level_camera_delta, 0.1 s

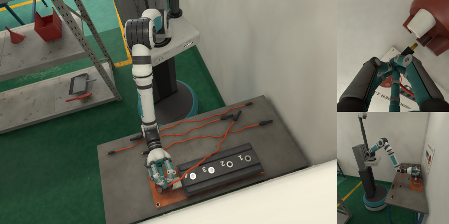R -82 803 75, 30 0 -95, 93 -22 29, 4, tips 0 -6 141, 10 -11 143, 13 6 143, 3 9 140, -9 1 141. Base. Camera 1828, -8 89 45, 100 9 0

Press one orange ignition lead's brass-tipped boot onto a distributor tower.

R500504501501500496510t500513491i475516479m478481479r506479484l523503482 B500500500
